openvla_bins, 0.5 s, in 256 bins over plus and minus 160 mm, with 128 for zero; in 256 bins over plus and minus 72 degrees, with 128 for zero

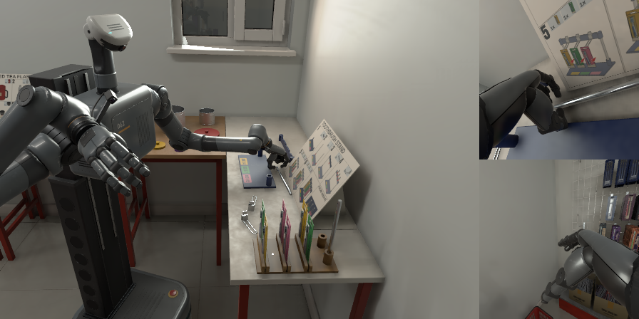R -192 25 647, 73 65 22, 21 9 -97, 96, tips 17 -13 122, 29 106 123, 6 107 125, -18 107 121. L 179 40 1569, 1 87 49, -89 24 -40, 12, tips 18 -27 107, 26 -66 109, 6 -44 75, -13 -40 67. Base. Camera 772, 3 -88 -47

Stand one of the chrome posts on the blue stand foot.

128 128 128 128 128 128 255 128 128 128 128 128 128 128 128 128 128 128 128 128 129 128 128 128 128 32 128 128 128 128 128 128 128 128 128 128 128 128 128 128 128
